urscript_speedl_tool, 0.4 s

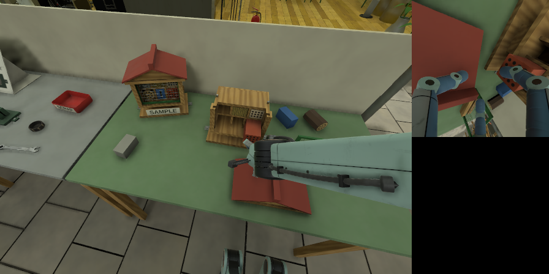R 185 502 310, 20 82 53, 28 -57 77, 65, tips 0 -32 146, 39 22 147, -39 22 147. Base. Camera 600, 0 79 62, 100 0 0

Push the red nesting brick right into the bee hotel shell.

speedl(in_tool([0.006, 0.067, 0.048, -0.02, -0.01, 0.04]), a=5)
rq_move(138)
set_thumb([0.000, 0.000, 0.000])
set_index([0.000, 0.000, 0.000])
set_middle([0.000, 0.000, 0.000])
set_base([0.000, 0.000, 0.000])
